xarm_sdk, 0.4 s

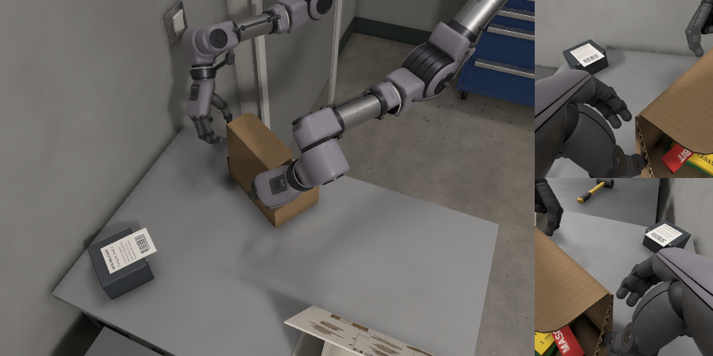R 618 -107 178, -27 37 -89, 92 39 -12, 42, tips 15 19 124, 23 75 125, 5 75 125, -11 40 66, -27 37 59. L 624 118 176, -29 -35 -89, -89 43 11, 42, tips 15 -18 124, 23 -75 126, 5 -75 125, -11 -40 66, -27 -38 59. Base. Camera 977 649 1012, -33 -53 -78, -81 59 -5
right.set_servo_cartesian([618.0, -107.1, 177.8, -172.6, -25.9, 109.6])
right.set_gripper_position(370)
right.move_thumb(14.5, 18.5, 124.5)
right.move_index(23.1, 75.5, 125.1)
right.move_middle(5.0, 75.1, 125.4)
right.move_ring(-11.3, 40.2, 65.7)
right.move_little(-27.0, 37.4, 59.5)
left.set_servo_cartesian([624.5, 118.3, 176.3, 172.7, -26.1, -112.7])
left.set_gripper_position(373)
left.move_thumb(14.9, -18.1, 124.1)
left.move_index(23.0, -75.2, 125.6)
left.move_middle(5.0, -75.1, 125.4)
left.move_ring(-11.3, -40.2, 66.0)
left.move_little(-27.1, -37.7, 59.3)
base.move(0.0, 0.0, 0.0)

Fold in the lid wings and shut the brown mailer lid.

right.set_servo_cartesian([602.7, -85.5, 176.4, -176.8, -26.5, 111.4])
right.set_gripper_position(371)
right.move_thumb(15.2, 18.5, 124.5)
right.move_index(22.7, 75.5, 125.0)
right.move_middle(5.0, 75.0, 125.4)
right.move_ring(-11.5, 40.1, 65.4)
right.move_little(-27.3, 37.3, 59.6)
left.set_servo_cartesian([607.8, 96.9, 174.6, 176.8, -26.8, -114.6])
left.set_gripper_position(372)
left.move_thumb(15.5, -18.0, 124.1)
left.move_index(22.9, -74.8, 125.6)
left.move_middle(5.0, -74.6, 125.3)
left.move_ring(-11.4, -40.3, 66.2)
left.move_little(-27.4, -38.0, 59.6)
base.move(-0.1, 0.0, 0.0)
